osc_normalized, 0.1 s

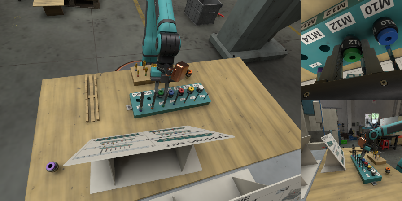R 418 -146 60, 32 -15 -94, 42 91 0, 31. Camera 751 -438 627, -46 33 -83, 45 89 11

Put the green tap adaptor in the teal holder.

[-0.002, 0.001, -0.015, 0.000, 0.000, 0.000, 1.00]
